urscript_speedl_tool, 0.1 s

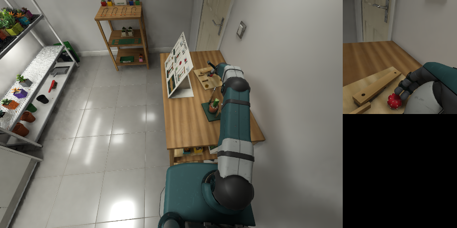R 310 697 845, -35 86 36, 71 0 70, 42, tips 15 19 124, 21 75 126, 4 75 126. Base. Head 3 56. Camera 756, 0 83 55, 100 0 0

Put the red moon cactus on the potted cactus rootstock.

speedl(in_tool([0.000, 0.000, 0.000, 0.00, 0.00, 0.00]), a=5)
rq_move(144)
set_thumb([0.000, 0.000, 0.000])
set_index([0.000, 0.000, 0.000])
set_middle([0.000, 0.000, 0.000])
set_base([0.000, 0.000, 0.00])
set_head([0.00, 0.00])
